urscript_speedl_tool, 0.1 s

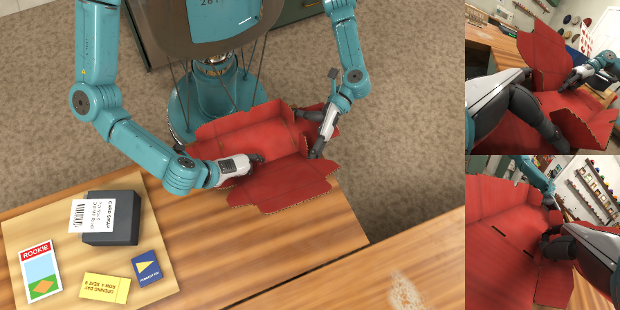R 18 935 315, 22 97 7, 92 -23 31, 0, tips 33 78 95, 29 110 121, 6 41 64. L 153 913 412, -92 38 -12, -13 0 99, 96, tips 17 31 114, 25 -143 98, 5 -151 105. Base. Camera 930, -1 93 37, 100 1 0

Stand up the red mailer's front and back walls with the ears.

speedl(in_tool([0.000, 0.000, 0.000, 0.00, 0.00, 0.00]), a=5) # right
rq_move(255) # right
set_thumb([0.000, 0.000, 0.000]) # right
set_index([0.000, 0.000, 0.000]) # right
set_middle([0.000, 0.000, 0.000]) # right
speedl(in_tool([0.012, 0.064, 0.030, 0.06, 0.00, -0.02]), a=5) # left
rq_move(0) # left
set_thumb([0.000, 0.000, 0.000]) # left
set_index([0.002, -0.006, -0.013]) # left
set_middle([0.000, 0.000, 0.000]) # left
set_base([0.000, 0.000, 0.00])
